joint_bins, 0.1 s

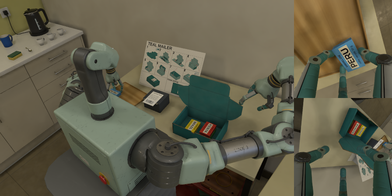R joints 77 35 -51 66 132 -121 -20, 615 -225 250, 4 46 -89, -2 89 46, 80, tips 0 -48 147, 42 24 147, -42 24 147. L joints 45 58 -37 57 99 -107 28, 478 595 31, 0 0 -100, -100 -8 0, 60, tips 0 50 146, 27 -17 151, -26 -16 151. Torso joints 399. Base. Camera -220 -469 951, 52 57 -63, 67 -73 -11

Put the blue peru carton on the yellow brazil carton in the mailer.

128 128 128 128 128 128 128 144 128 128 128 128 128 128 128 128 128 131 132 127 135 135 120 136 81 128 128 128 128 128 128 128 128 128 128 128 128 128
